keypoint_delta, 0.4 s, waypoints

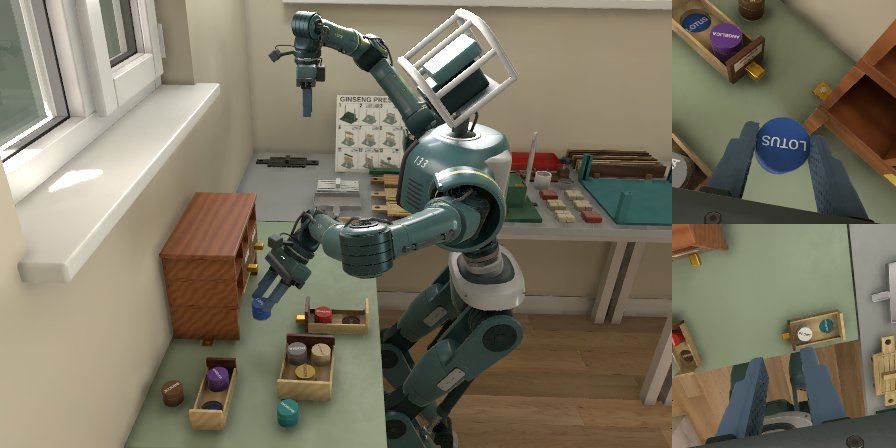R -68 421 1408, -1 100 0, 3 0 100, 27. L -154 735 1008, -58 74 -33, -50 -1 86, 40. Base. Camera 851, 1 47 88, 100 -1 0

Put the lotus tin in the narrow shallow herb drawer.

R500500500 L442499369514500461520500488
